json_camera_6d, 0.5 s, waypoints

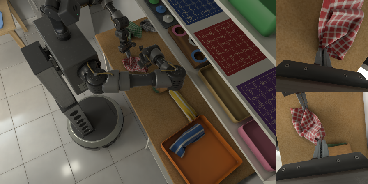R 53 -200 1443, 2 3 100, 83 -56 1, 2. L -71 -283 1603, 20 61 77, -69 64 -33, 3. Base. Camera 2175, 2 -44 -90
{"right": {"position": [0.053, -0.200, 1.443], "rotation": [-0.564, -0.825, 0.037, 0.826, -0.564, 0.006], "gripper": 0.002}, "left": {"position": [-0.071, -0.283, 1.603], "rotation": [0.691, 0.467, -0.552, -0.694, 0.642, -0.326], "gripper": 0.003}, "base": [0.000, 0.000, 0.000]}

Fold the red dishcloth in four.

{"right": {"position": [0.049, -0.204, 1.437], "rotation": [-0.561, -0.827, 0.038, 0.828, -0.561, 0.015], "gripper": 0.000}, "left": {"position": [-0.074, -0.296, 1.587], "rotation": [0.680, 0.479, -0.555, -0.710, 0.621, -0.332], "gripper": 0.000}, "base": [0.000, 0.000, 0.000]}
